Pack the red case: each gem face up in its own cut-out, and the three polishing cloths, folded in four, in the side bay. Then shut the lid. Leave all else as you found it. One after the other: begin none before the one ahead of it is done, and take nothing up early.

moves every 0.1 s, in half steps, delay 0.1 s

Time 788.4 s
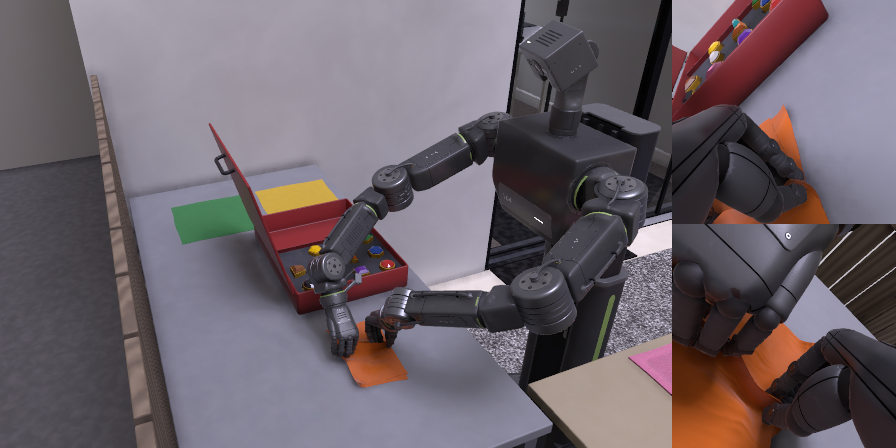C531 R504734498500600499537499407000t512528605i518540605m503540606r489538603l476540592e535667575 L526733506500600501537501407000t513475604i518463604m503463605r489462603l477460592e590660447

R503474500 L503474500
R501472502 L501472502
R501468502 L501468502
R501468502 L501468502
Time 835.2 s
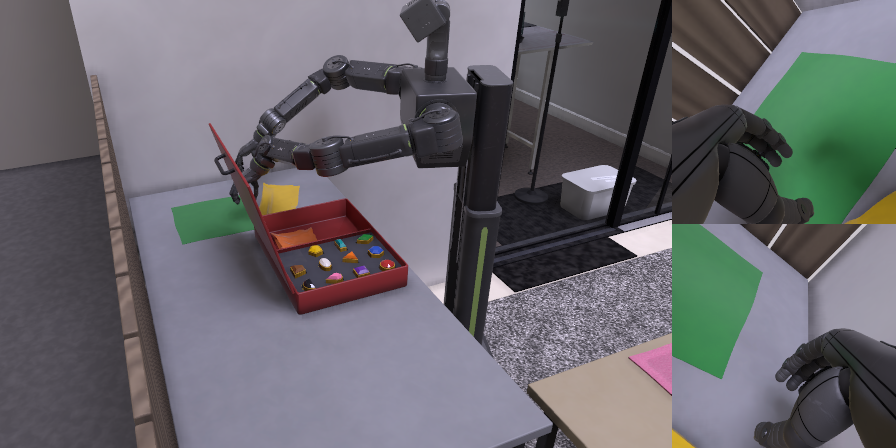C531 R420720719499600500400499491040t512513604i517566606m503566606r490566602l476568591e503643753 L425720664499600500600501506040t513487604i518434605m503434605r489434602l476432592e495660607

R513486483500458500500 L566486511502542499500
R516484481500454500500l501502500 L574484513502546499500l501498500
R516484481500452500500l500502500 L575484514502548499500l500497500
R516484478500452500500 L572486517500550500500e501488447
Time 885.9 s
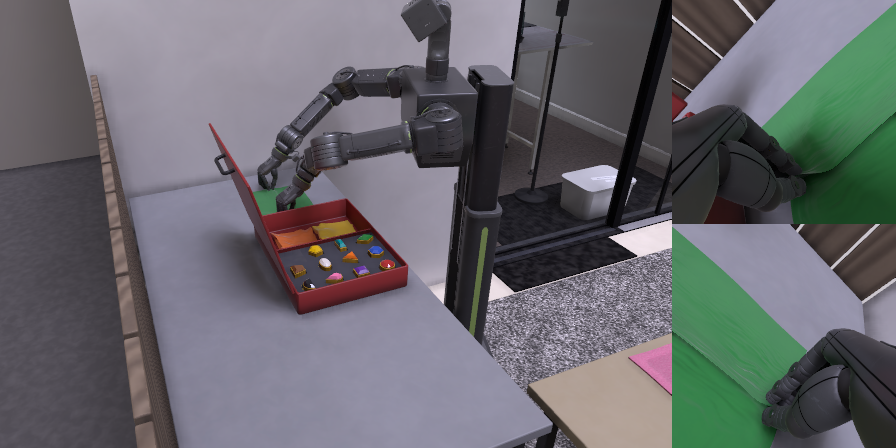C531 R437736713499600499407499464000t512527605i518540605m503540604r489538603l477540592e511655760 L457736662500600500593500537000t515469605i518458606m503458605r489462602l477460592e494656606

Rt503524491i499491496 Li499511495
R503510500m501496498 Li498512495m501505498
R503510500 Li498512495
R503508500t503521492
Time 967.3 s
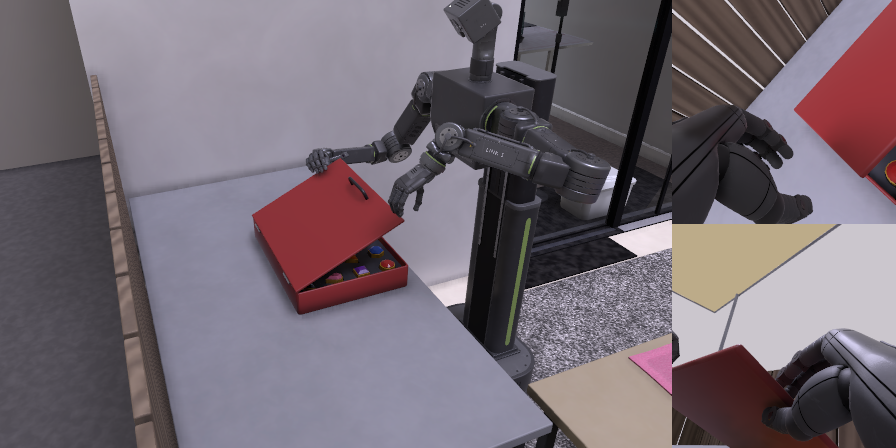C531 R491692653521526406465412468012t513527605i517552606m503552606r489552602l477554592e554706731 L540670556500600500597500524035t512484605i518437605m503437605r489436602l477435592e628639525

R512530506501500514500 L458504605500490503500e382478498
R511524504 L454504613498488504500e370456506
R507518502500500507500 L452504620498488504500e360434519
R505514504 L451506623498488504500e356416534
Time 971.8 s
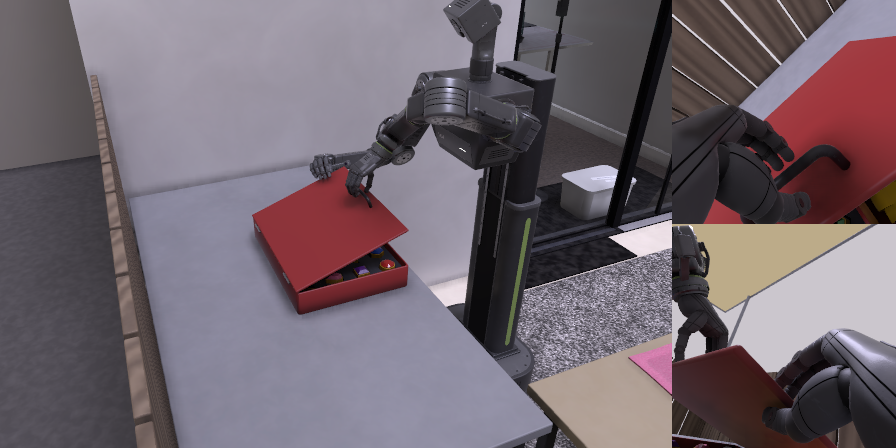C531 R493697653519528406472410468012t513527604i517552606m503552606r489552602l477554592e556707730 L515688613495600498593506537029t512481604i518440605m503439605r490439602l477438592e561607561

Li500504500m500505500l500505500
Lt500496500i500504500m500506500r500506500l500505500
Lt500496500i500504500m500505500r500506500l500505500
Rt499504500 Li500504500m500506500r500506500l500505500
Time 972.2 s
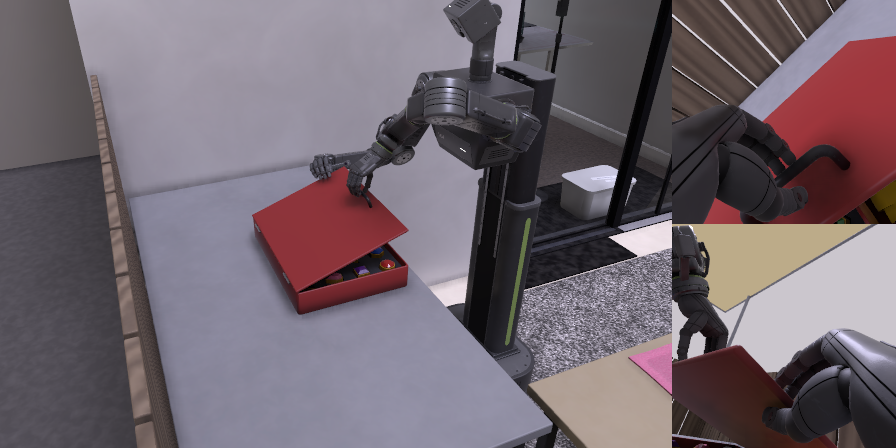C531 R493697653519528406472410468012t513527604i517552606m503552606r489552602l477554592e556707730 L515688613495600498593506537016t513475604i518445605m503447606r490448603l477445592e561607561

Lt500496500i500504500m500506500r500506500l500505500
Lt500496500i500504500m500506500l500505500
Lt500496500i500505500m500501499r500501499l500505500
Rt500505499 Lt500496500i500505500m500500499r500500499l500505500
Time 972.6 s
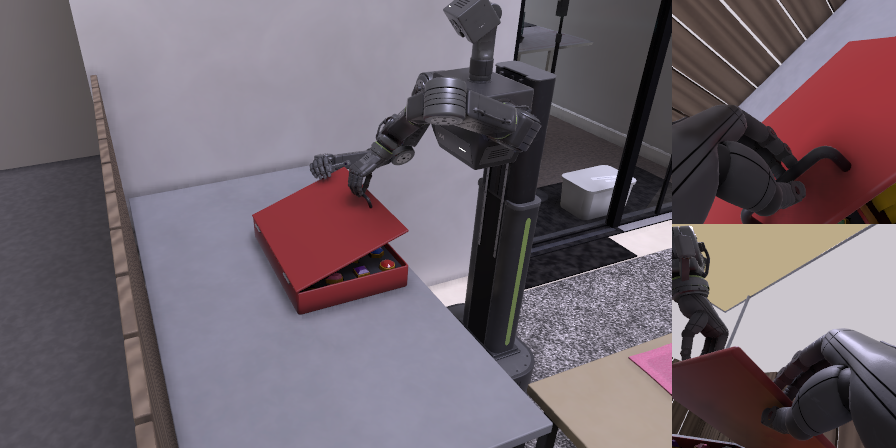C531 R493697653519528406472410468013t512526605i517552606m503552606r489552602l477554592e556707730 L515688613495600498593506537008t513471605i518451605m503452606r490451603l477451592e561607561

Lt500501500i500505500l500505500
Lt500496499i500502499m500503499r500502499l500503500
Rt500505498 Lt501490496i499505497m500505498r500503499
Lt502483494i499508496m500506498
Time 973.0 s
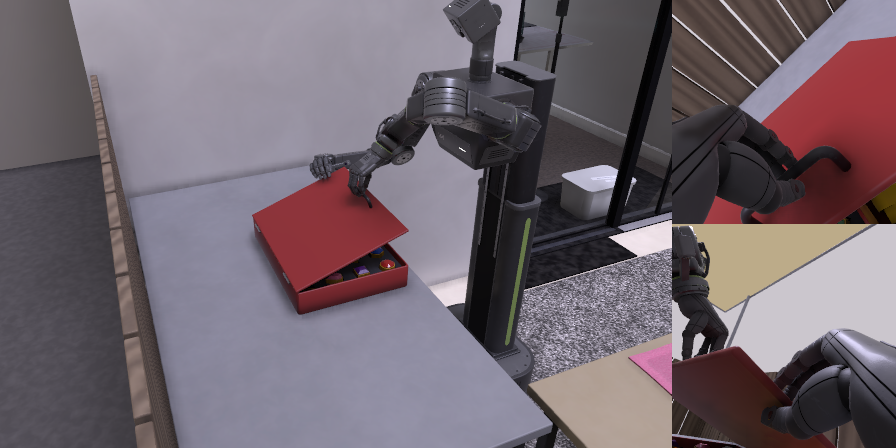C531 R493697653519528406472410468012t513527605i517552606m503552606r489552602l477554592e556707730 L515688613495600498593506537005t513470604i518452605m503452605r489451602l477456592e561607561

R503500500 Lt502483493i499509496l500501500
Lm501506498r501503499
Lm501506497l500502499
Lt501485494
Rt499505499 Lr500503499
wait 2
Rt499499499i500505500m500505500r500505500l500505500
Rt499492499i500510500m500510500r500510500l500509500
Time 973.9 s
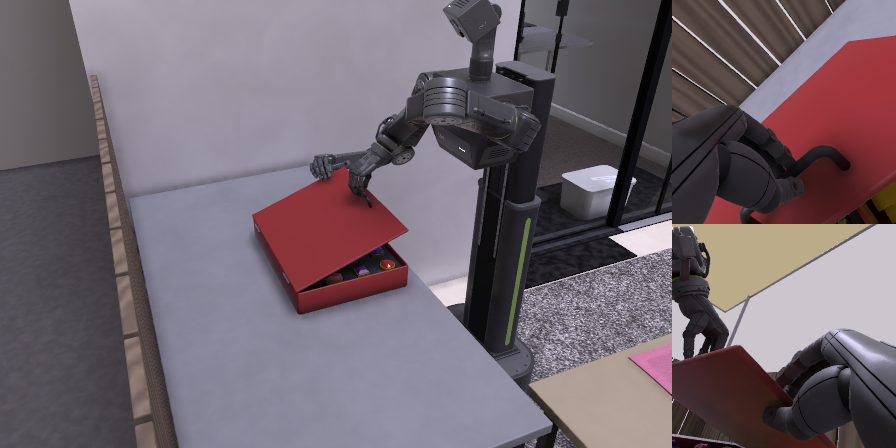C531 R493697653519528406472410468013t512527604i517553606m503553606r489553602l477555592e556707730 L515689613495600498593506536003t513469604i517453605m504453605r489451602l477455592e561607561

Rt499491499l500509500
Rt500492500
hold
Rt501498501 Li500508498l501502499
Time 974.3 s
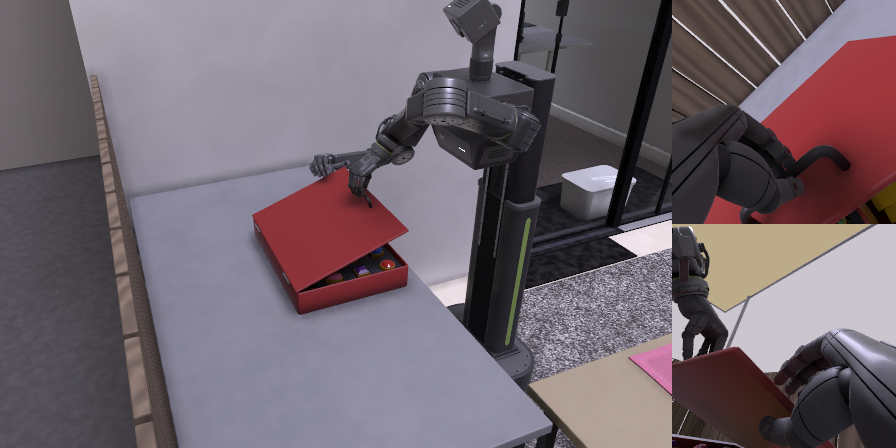C531 R493697654519528406472410468032t512517604i517562606m503561606r489562602l477564592e556707730 L515689613495600498593506536004t513469604i517453605m504453605r489451602l477455592e561607561

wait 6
R504498499
hold
hold
hold
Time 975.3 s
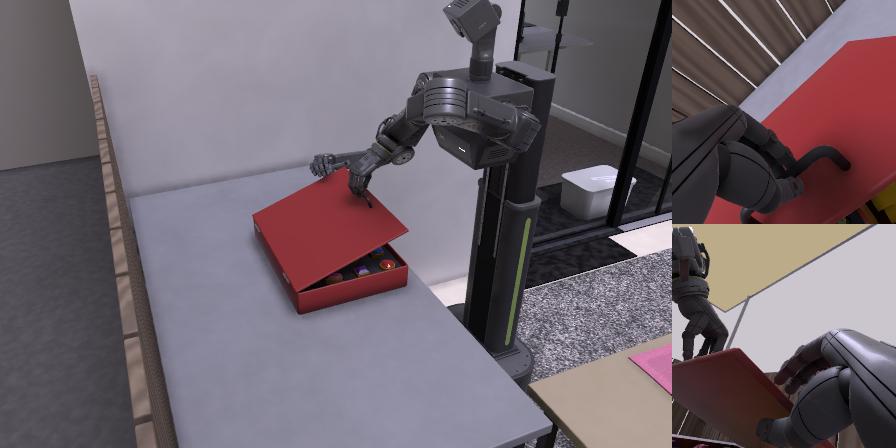C531 R493697653519528406472410468032t512517605i517562606m503561606r489562602l477564592e556707731 L515689613495600498593506536004t513469604i518453605m504453605r489451602l477456591e561607561

hold
R498500511
R494500522
R491500532
R489502536
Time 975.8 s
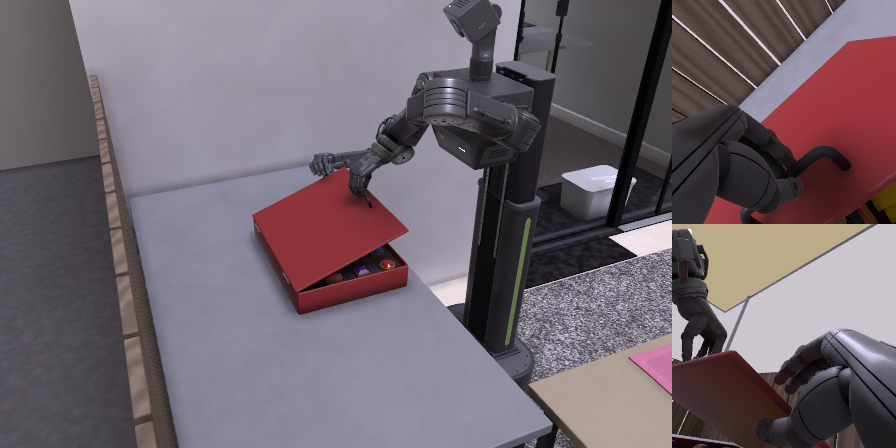C531 R492697656519528406472410468032t512517605i517562606m503561606r489562602l477564592e556707731 L515689613495600498593506536004t513469604i518453605m504453605r489451602l477456591e561607561

R487502537
R487502539t500499500i500501500m500502500r500502500l500502500
R485500541
R486500542t500498500i500502500e489486518
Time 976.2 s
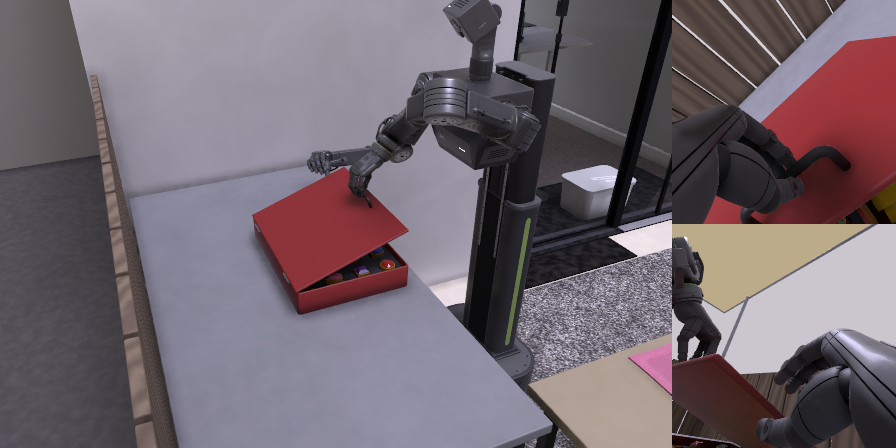C531 R490697662519528406472410468034t512516605i517563606m503563606r489563602l477565592e555706733 L515689613495600498593506536004t513469604i518453605m504453605r489451602l477456591e561607561

R485498543t500493500i500507500m500506500r500506500l500506500
R485496543t500498500i500502500m500501500r500501500l500501500
R484488546t500494500i500505500m500505500r500505500l500505500
R484482546t500498500i500501500m500502500r500502500l500501500
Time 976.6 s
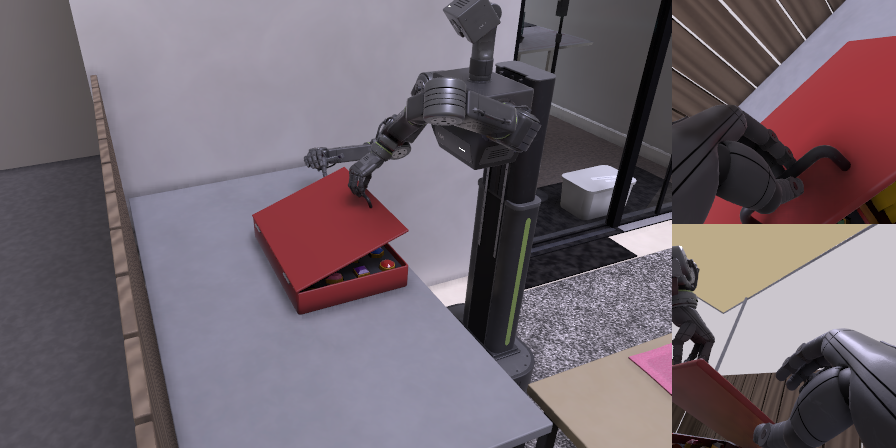C531 R487697668519528406472410468041t512512605i517567606m503566606r489566602l477568592e554704735 L515689613495600498593506536004t513469604i518453605m504453605r489451602l477456591e561607561

R484476549t500493500i500507500m500507500r500507500l500507499
R484474549t500489500i500511500m500511500r500511500l500509498
R489480536t500485500i500515500m500515500r500513500l500512496
R495488521t501484498i500512499m500516499r500516500l500511495
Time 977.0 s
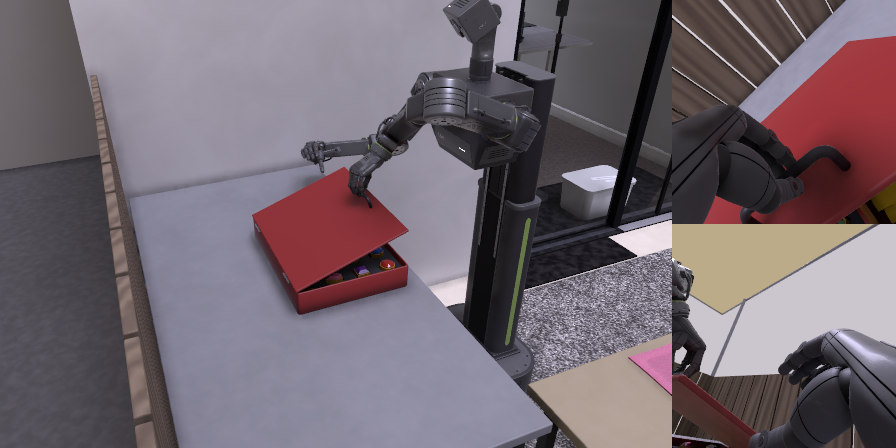C531 R484693676519528406472410468067t512500605i518580606m503579606r489579602l476580590e552701738 L515689613495600498593506536004t513469604i518453605m504453605r489451602l477456591e561607561

R499494508i500509498
Rl500505497
hold
hold
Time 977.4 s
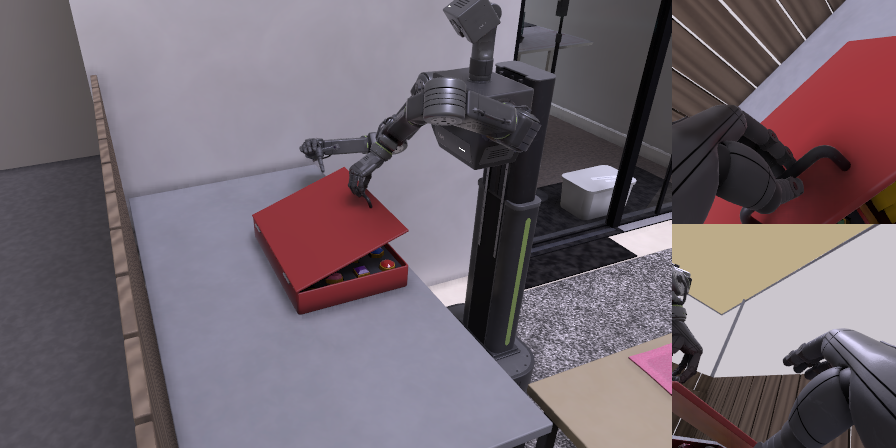C531 R484692677519528406472410468080t513489603i518588605m503589605r489590602l477587586e552701739 L515689613495600498593506536004t513469604i518453605m503453605r489451602l477456592e561607561

hold
hold
hold
hold
hold
Li500507497m500506497r500504498l500501500
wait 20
L506504501
L506510501e498498504
L508516501
L510520503i499506498r501503499l501502499
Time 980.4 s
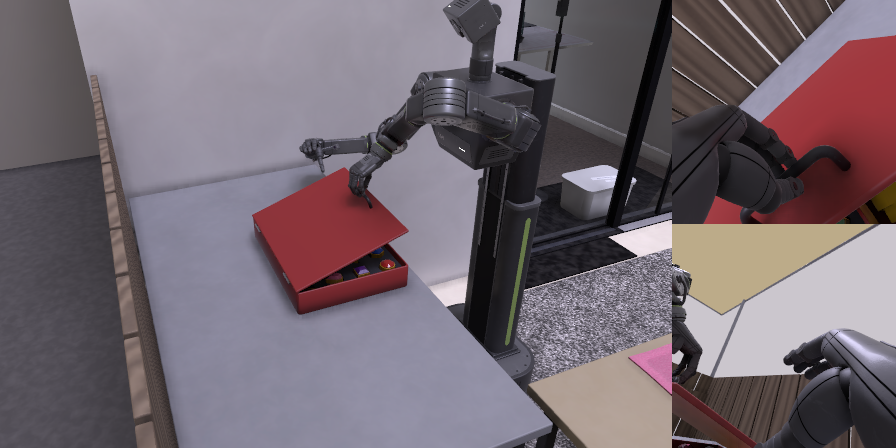C531 R484692677519528406472410468080t513489603i518588605m503589605r489590602l477587586e552701739 L515689613495600498593506536004t513469604i518453605m503453605r489452602l477456592e561608562

L512522503
L512526503
L512528503
L514530505
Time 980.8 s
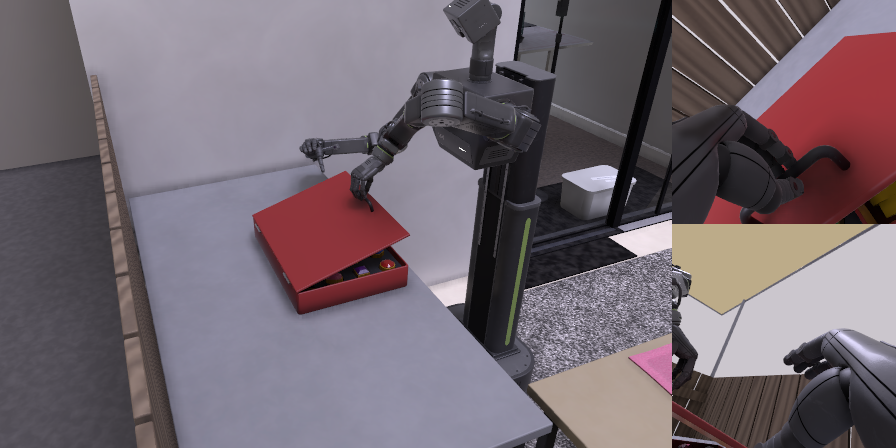C531 R484692677519528406472410468080t513489603i518588605m503589605r489590602l477587586e552701739 L516692614495600498593506536004t513469604i518453605m503453605r490452602l477456591e560609562

L514532505
L512532503
L512534503
L512534503e486518508
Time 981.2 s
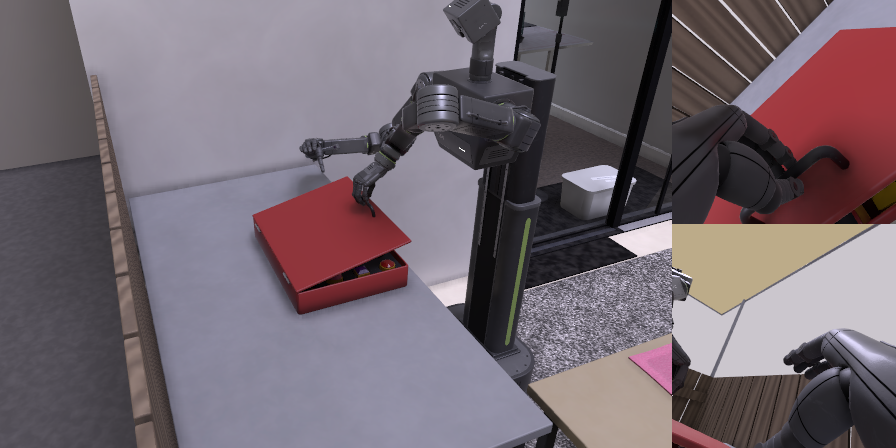C531 R484692677519528406472410468080t513489603i518588605m503589605r489590602l477587586e552701739 L518698614495600498593506536004t513469604i518453605m503453605r490452602l477456591e557613563

L512534503l501500500
L511534504
L510532503
L510530503
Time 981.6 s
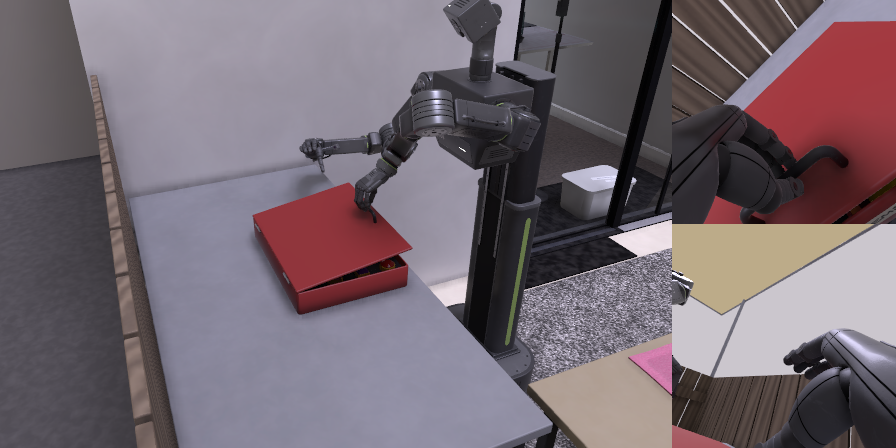C531 R484692677519528406472410468080t513489603i518588605m503589605r489590602l477587586e552701739 L519703615495600498593506536003t513469604i518453605m503453605r490452602l478456591e555617564

L508528501
L507526502
L506524501
L506520501
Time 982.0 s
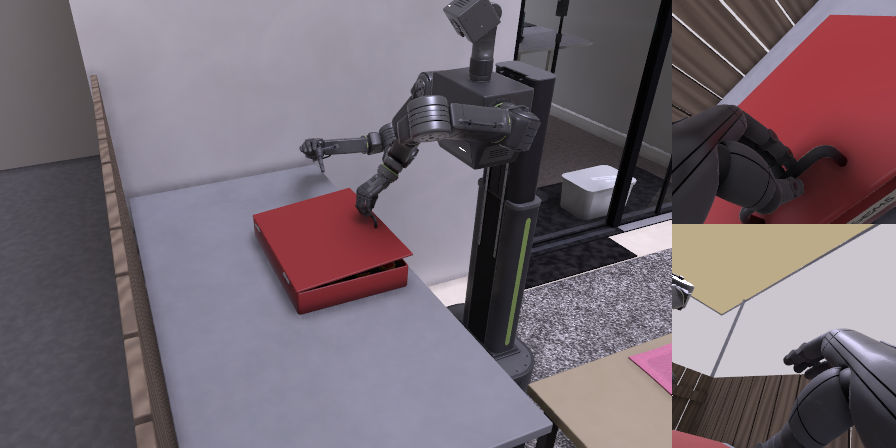C531 R484692677519528406472410468080t513489603i518588605m503589605r489590602l477587586e552701739 L520707615495600498593506537003t513469604i518453605m503453605r490452602l478456591e553620565

hold
hold
Li500504498l499500500
hold
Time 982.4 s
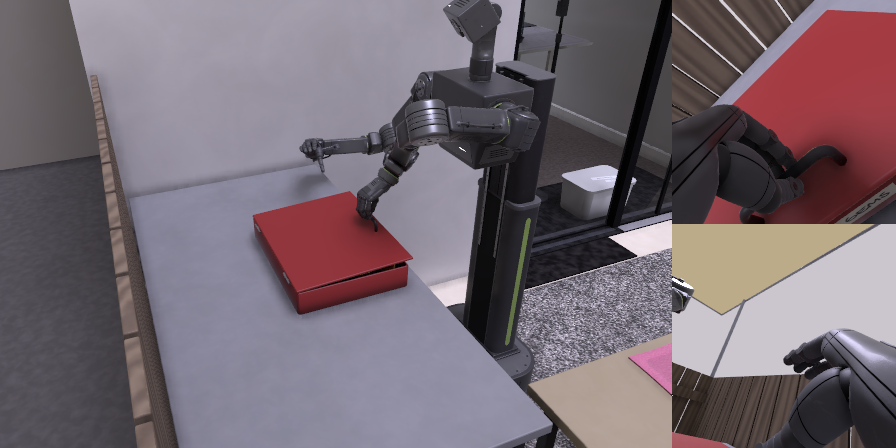C531 R484692677519528406472410468080t513489603i518588605m503589605r489590602l477587586e552701739 L521709615495600498593506536003t513469604i518453605m503453605r490452602l477456591e553621565

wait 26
L503502500
L503504500
L503506500t502484494i499503499l499502500
L503506500
L503508500
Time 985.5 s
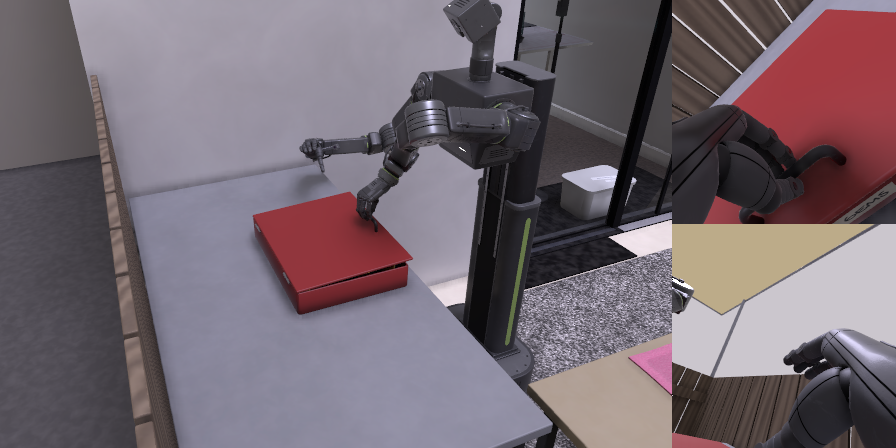C531 R484692677519528406472410468080t513489603i518588605m503589605r489590602l477587586e552701739 L521710615495600498593506536003t513469604i518453605m503453605r490452602l477456592e552622565

Li500504499l500502499
L504508499
Lr500502499e500498503
L504508499
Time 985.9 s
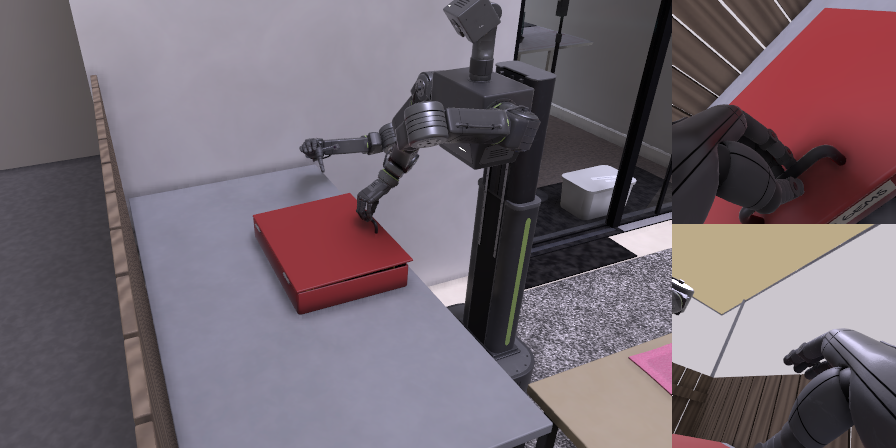C531 R484692677519528406472410468080t513489603i518588605m503589605r489590602l477587586e552701739 L521711615495600498593506536003t513469604i518453605m503453605r490452602l477456592e552623565

L503508500
L503508500
L503506500
L503506500
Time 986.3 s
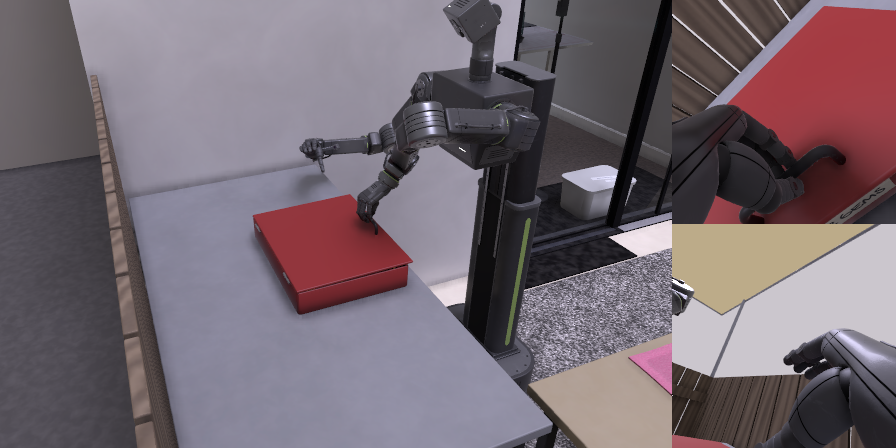C531 R484692677519528406472410468080t513489603i518588605m503589605r489590602l477587586e552701739 L521712615495600498593506536003t513469604i518453605m503453605r490452601l477456591e552623566

L503506500
L503508500l500503499
L503508500
L504508499l501503499
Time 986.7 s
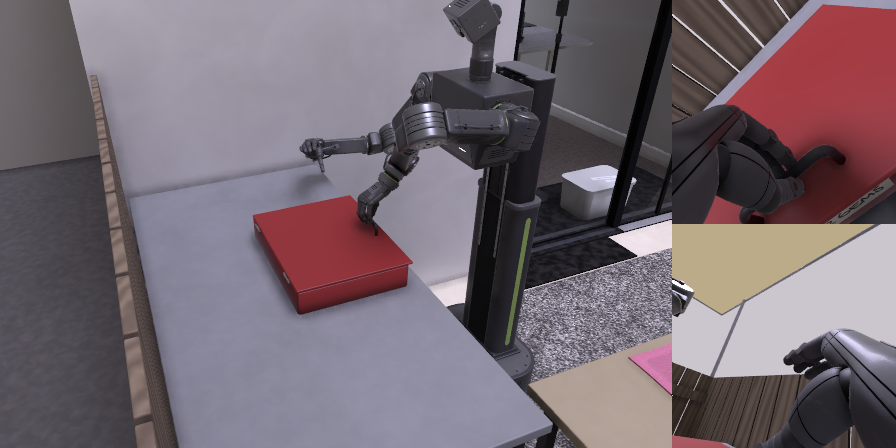C531 R484692677519528406472410468080t513489603i518588605m503589605r489590602l477587586e552701739 L521713616495600498593506536003t513469604i518454605m503454605r490452601l477456591e551624566

L503502500500500500500r500501500
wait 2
L502500499r500502499
hold
Lm500504499
hold
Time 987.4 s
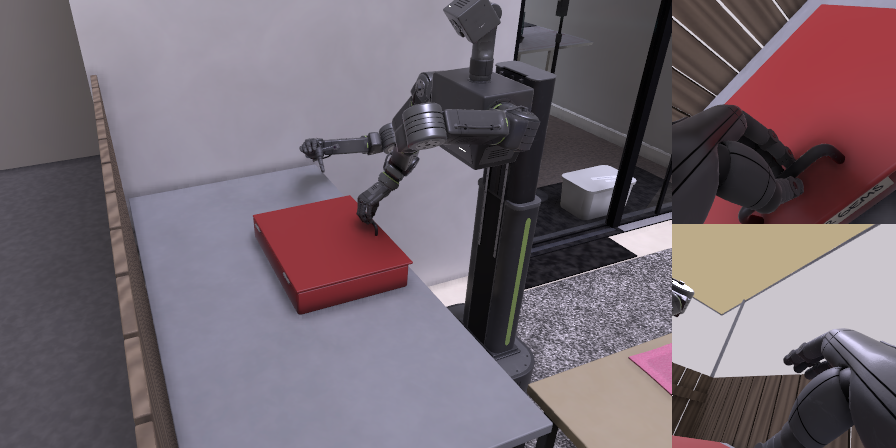C531 R484692677519528406472410468080t513489603i518588605m503589605r489590602l477587586e552701739 L521713615495600498593506536002t513469604i518454605m503454605r489452601l477456592e552624566

Lm500504498
hold
hold
hold
hold
hold
hold
hold
Ll502504499
hold
hold
hold
hold
hold
hold
hold
hold
hold
hold
hold
hold
hold
hold
hold
hold
Lt501484494
hold
Lr501501500
hold
hold
hold
hold
hold
hold
hold
Lm501503499
hold
hold
Lm500504498
hold
hold
hold
hold
hold
hold
hold
hold
hold
Ll502504498
hold
hold
hold
hold
Lr499501500
hold
hold
Lr500502499
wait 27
Lt501484493
hold
hold
hold
hold
hold
hold
hold
hold
hold
hold
Lt501484494
hold
hold
hold
hold
hold
hold
Ll501503499
hold
hold
Ll502504498
hold
hold
Lt501488496i500502499m500502499l501502499
Lt500497499i500501500m500501500r500501500l500501500
L503500500502498499500t500501500i500499500m500499500r500499500l500499500
Lt500501500i500499500m500499500r500498500l500498500
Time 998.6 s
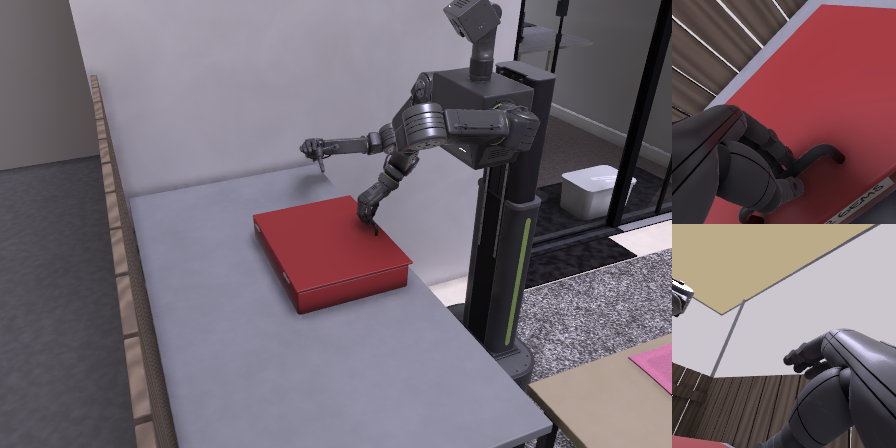C531 R484692677519528406472410468080t513489603i518588605m503589605r489590602l477587586e552701739 L521713615495600498593506536004t512470604i518453605m503454605r489452602l477456592e552624566

Lt500501500i500498500m500498500r500498500
Lt500502500i500497500m500497500r500497500l500497500
Lt500506500i500494500m500493500r500494500l500492500
Lt500512500i500488500m500488500r500489500l499487501
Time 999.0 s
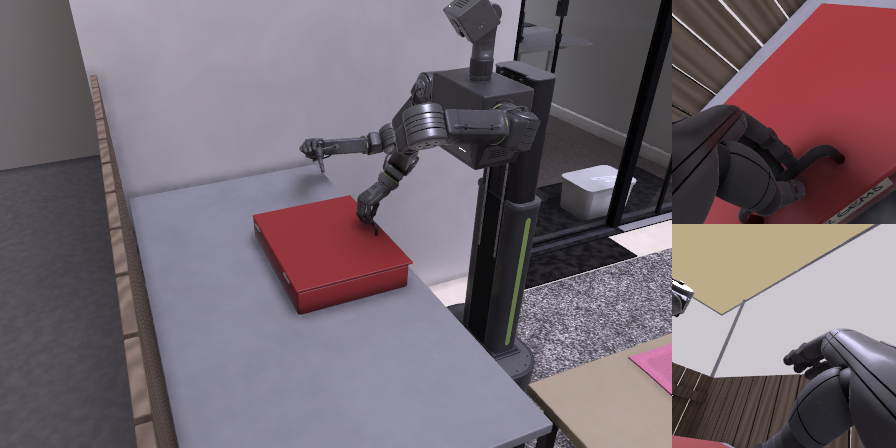C531 R484692677519528406472410468080t513489603i518588605m503589605r489590602l477587586e552701739 L521713616495600498593505536009t512472604i518450605m503451605r489449602l477453591e552624566

Lt500514500i500486500m500486500r501489500l499483501
Li500489500m500489500r501490500l500488500
Ll501492499
Lm500498500r500497500
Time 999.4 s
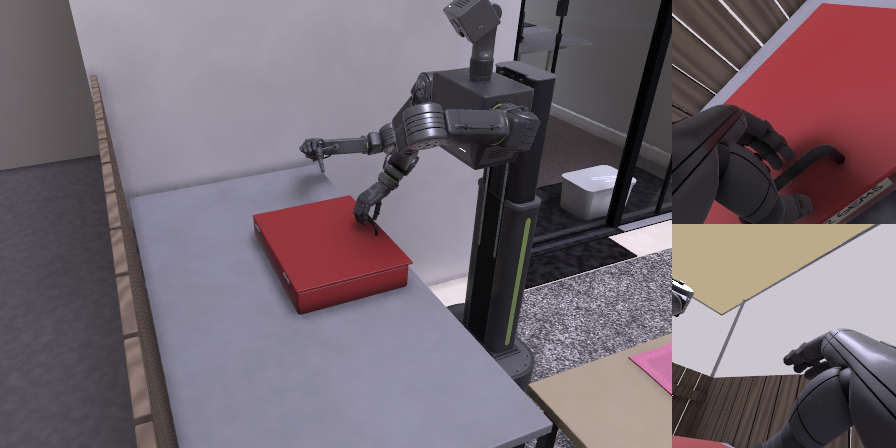C531 R484692677519528406472410468080t513489603i518588605m503589605r489590602l477587586e552701739 L521713616495600498593505536037t512486604i518436605m503436605r490436602l477435592e552624566

hold
hold
L502498499
L502488499
L502476499501498502500
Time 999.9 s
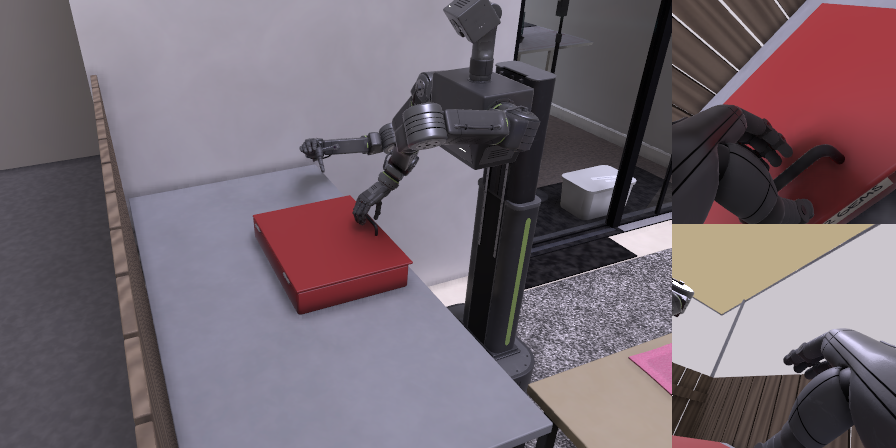C531 R484692677519528406472410468080t513489603i518588605m503589605r489590602l477587586e552701739 L521713616495600498593505536040t512487604i518435605m503435605r490434602l477432592e552624566

L504464499
L503458500t500502500i500498500m500498500r500498500l500498500
L503452500
L503450498t500503500i500497500m500497500r500497500l500497500e519454496
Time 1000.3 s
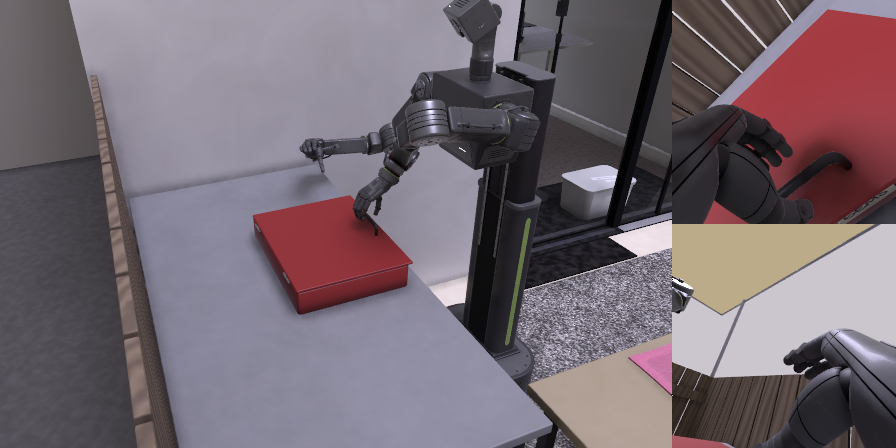C531 R484692677519528406472410468080t513489603i518588605m503589605r489590602l477587586e552701739 L521707616495600499593505537042t512488604i518434605m503434605r490433602l477431592e554620564

L504446495500498500500t501507500i500493500m500493500r500492500l500495500e522438503
L507442490t501503500i500497500m500497500r500497500l500498500e529424509
L512438486t500506500i500494500m500494500r500494500l500495499e537426500
L515434479t500502500i500498500m500498500r500498500l500498500e547432486
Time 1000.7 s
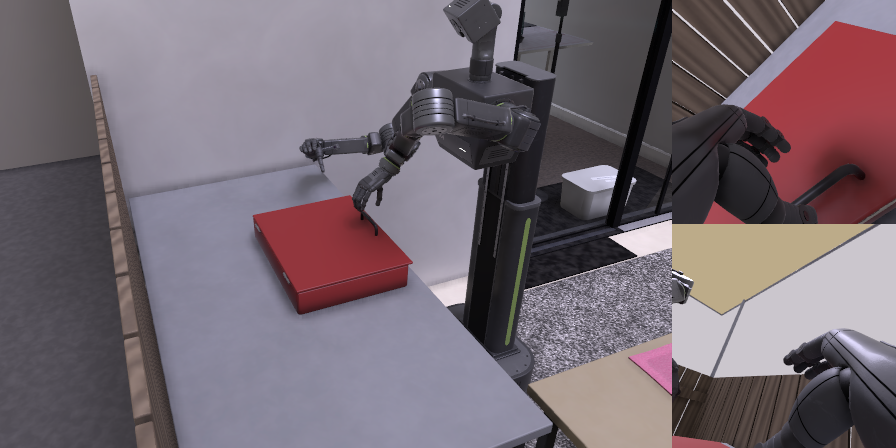C531 R484692677519528406472410468080t513489603i518588605m503589605r489590602l477587586e552701739 L521699615495600499592505538052t513493604i518428605m503428605r490428602l477427592e558610565

L520432473t500507500i500493500m500493500r500493500l500494499e554440472
L522428466t500511500i500489500m500489500r500490500l499492497e564444463
L526426461t500515499i500486499m500485500r500488500l500491496e574446458
L526422458
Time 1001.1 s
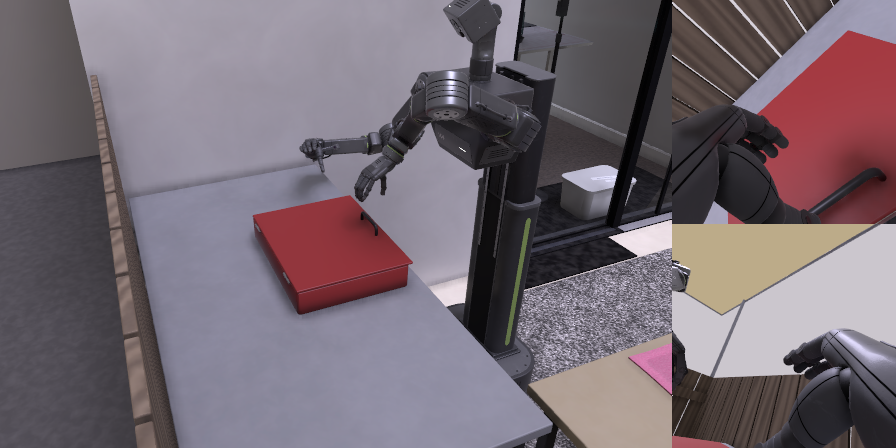C531 R484692677519528406472410468080t513489603i518588605m503589605r489590602l477587586e552701739 L524688611495600499592505538073t513503604i518417605m503418606r490418602l477419589e566601560

L530418453r500494500l500495497
L531420455
L523442468
L516466481l499498499
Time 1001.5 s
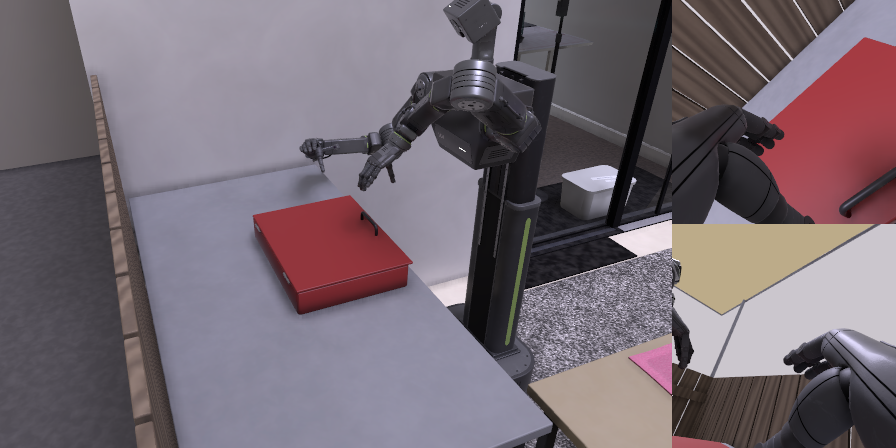C531 R484692677519528406472410468080t513489603i518588605m503589605r489590602l477587586e552701739 L528676604495600499592505538081t513511603i518411604m503410605r489410602l477414587e580595552

L507488492
hold
hold
hold
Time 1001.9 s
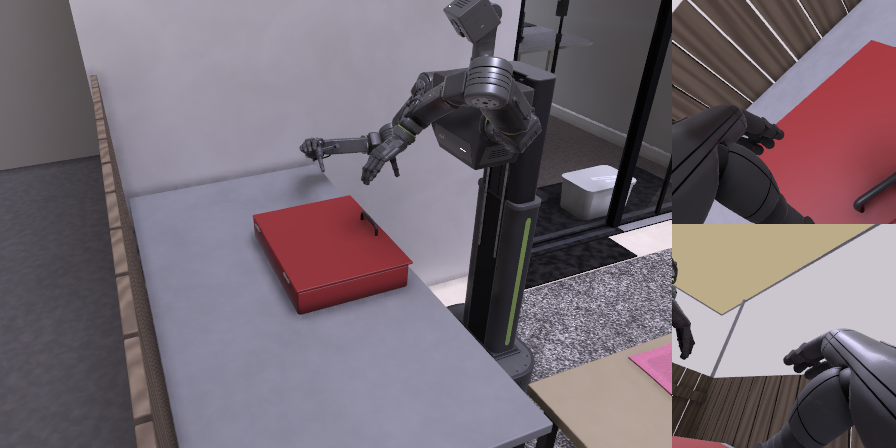C531 R484692677519528406472410468080t513489603i518588605m503589605r489590602l477587586e552701739 L529673602495600499592505538081t513511603i518411604m503410605r489410602l476412586e582594551

hold
hold
hold
hold
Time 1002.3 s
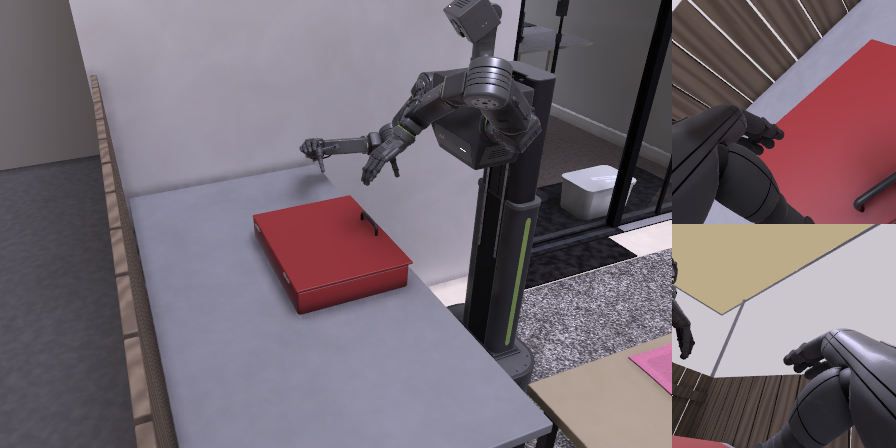C531 R484692677519528406472410468080t513489603i518588605m503589605r489590602l477587586e552701739 L529673602495600499592505538081t513511603i518411604m503410605r489410602l476412586e582594551

hold
hold
hold
hold
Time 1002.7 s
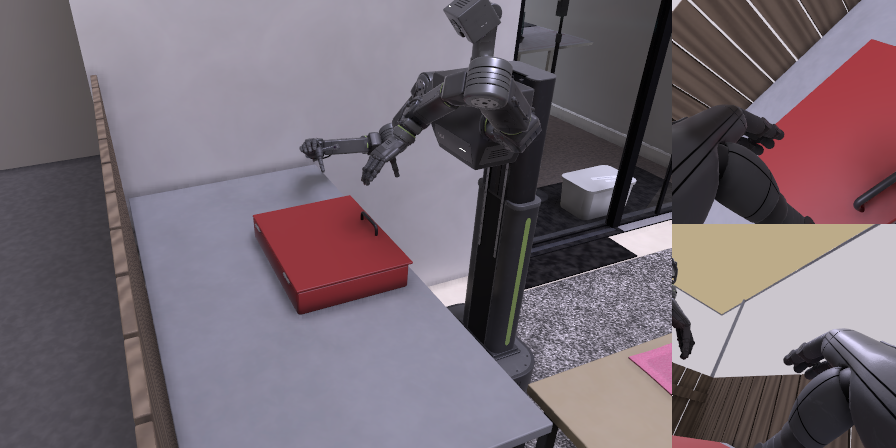C531 R484692677519528406472410468080t513489603i518588605m503589605r489590602l477587586e552701739 L529673602495600499592505538081t513511603i518411604m503410605r489410602l476412586e582594551

hold
hold
hold
hold
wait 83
done
